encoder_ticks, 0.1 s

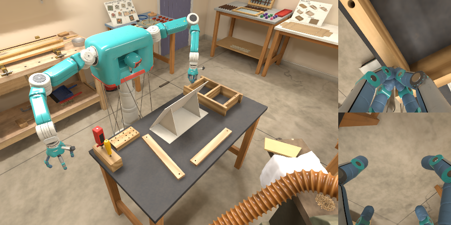R joints 42 87 -56 63 -82 76 -98, 394 -681 153, -2 -1 -100, -12 -99 1, 92, tips 0 -53 124, 53 0 123, 0 52 123, -53 0 123. L joints 83 88 -115 122 -100 51 66, 332 412 107, 1 2 -100, 97 26 1, 0, tips 0 6 124, 6 0 125, 0 -5 124, -6 0 124. Torso joints 495. Base. Camera 1235 -770 1033, -53 54 -65, 71 71 1
2522,3034,1408,2765,1120,2914,935,92,0,-53,124,53,0,123,0,52,123,-53,0,123,2988,3054,743,3438,912,2630,2794,0,0,6,124,6,0,125,0,-5,124,-6,0,124,495,0,0,2048

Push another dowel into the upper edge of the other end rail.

2525,3034,1408,2766,1117,2916,938,92,0,-53,124,53,0,123,0,52,123,-53,0,123,2961,3032,736,3420,896,2606,2802,0,0,-3,120,-6,0,118,0,3,118,4,0,119,495,0,0,2048
